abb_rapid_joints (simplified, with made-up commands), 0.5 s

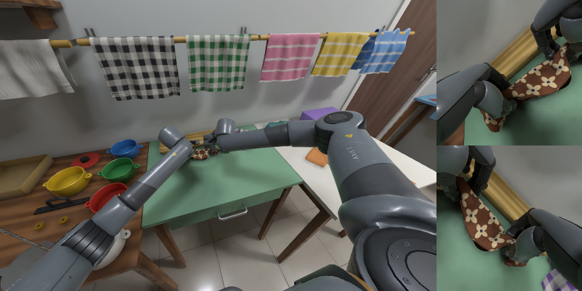R joints 78 57 -96 92 56 -36 60, 694 -156 798, 1 2 -100, 97 23 1, 3, tips 17 39 122, 25 60 124, 6 58 124, -14 43 57. L joints 51 13 -45 75 18 -74 49, 689 -18 809, 1 0 -100, -100 10 -1, 6, tips 17 -38 122, 25 -61 125, 6 -59 123, -13 -41 62. Torso joints 554. Base. Head -17 40. Camera 132 -25 1318, 73 -23 -64, -30 -95 0
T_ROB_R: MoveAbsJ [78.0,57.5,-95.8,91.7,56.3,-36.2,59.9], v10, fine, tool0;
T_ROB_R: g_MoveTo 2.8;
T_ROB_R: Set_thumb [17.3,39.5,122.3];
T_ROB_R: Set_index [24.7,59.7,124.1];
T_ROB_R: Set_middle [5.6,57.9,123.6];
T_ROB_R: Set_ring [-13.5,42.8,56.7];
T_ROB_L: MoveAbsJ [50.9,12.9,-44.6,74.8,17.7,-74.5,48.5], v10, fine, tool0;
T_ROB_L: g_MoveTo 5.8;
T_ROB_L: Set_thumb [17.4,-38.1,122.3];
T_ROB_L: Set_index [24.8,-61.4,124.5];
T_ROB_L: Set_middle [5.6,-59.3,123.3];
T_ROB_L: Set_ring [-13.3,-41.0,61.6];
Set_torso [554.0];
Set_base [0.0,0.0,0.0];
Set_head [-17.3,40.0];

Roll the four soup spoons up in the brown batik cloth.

T_ROB_R: MoveAbsJ [77.9,57.5,-95.8,91.7,56.2,-36.2,59.9], v10, fine, tool0;
T_ROB_R: g_MoveTo 0.0;
T_ROB_R: Set_thumb [18.2,48.4,119.3];
T_ROB_R: Set_index [24.7,53.8,122.3];
T_ROB_R: Set_middle [5.6,53.2,121.6];
T_ROB_R: Set_ring [-13.4,42.8,56.7];
T_ROB_L: MoveAbsJ [51.5,13.0,-43.9,75.8,18.1,-76.0,48.2], v30, fine, tool0;
T_ROB_L: g_MoveTo 0.0;
T_ROB_L: Set_thumb [18.5,-49.1,119.1];
T_ROB_L: Set_index [24.3,-54.8,122.4];
T_ROB_L: Set_middle [5.6,-55.4,122.2];
T_ROB_L: Set_ring [-13.3,-41.9,59.1];
